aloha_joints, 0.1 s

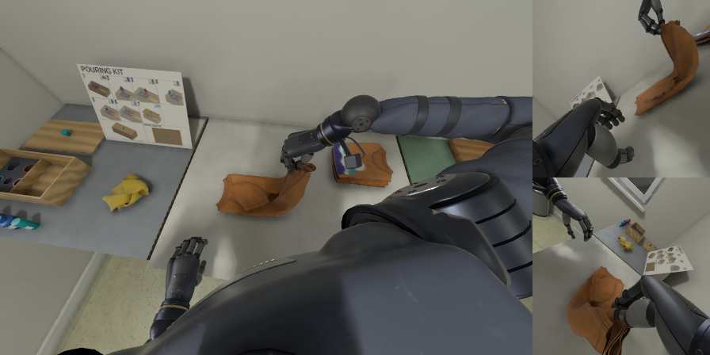R joints 18 89 -32 141 -93 44 168, 335 -220 199, 2 3 -100, 49 87 4, 0, tips 16 41 126, 26 52 126, 5 50 126, -12 47 122, -28 49 109. L joints -24 58 -61 140 -71 -49 87, 249 111 77, 48 -22 -85, -77 36 -53, 47, tips 15 -16 124, 21 -77 125, 4 -78 125, -13 -78 122, -27 -80 110. Torso joints 745. Base. Head -25 60. Camera 110 -29 639, 45 -21 -87, -42 -91 0
[-0.415, 1.011, -1.065, 2.438, -1.231, -0.851, 1.513, 0.49, 0.015, -0.016, 0.124, 0.021, -0.077, 0.125, 0.004, -0.078, 0.125, -0.013, -0.078, 0.122, -0.027, -0.080, 0.110, 0.313, 1.557, -0.551, 2.464, -1.625, 0.761, 2.926, 0.00, 0.016, 0.041, 0.126, 0.026, 0.052, 0.126, 0.005, 0.050, 0.126, -0.012, 0.047, 0.122, -0.028, 0.049, 0.109, 0.745, 0.000, 0.000, 0.000, -0.437, 1.049]

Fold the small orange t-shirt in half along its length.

[-0.415, 1.011, -1.065, 2.438, -1.231, -0.851, 1.515, 0.48, 0.015, -0.016, 0.124, 0.021, -0.077, 0.125, 0.004, -0.078, 0.125, -0.013, -0.077, 0.122, -0.027, -0.080, 0.110, 0.242, 1.260, -0.344, 2.456, -1.756, 1.110, 3.000, 0.00, 0.017, 0.066, 0.115, 0.020, 0.037, 0.120, 0.005, 0.043, 0.122, -0.013, 0.047, 0.122, -0.028, 0.049, 0.109, 0.745, 0.000, 0.000, 0.001, -0.436, 1.049]
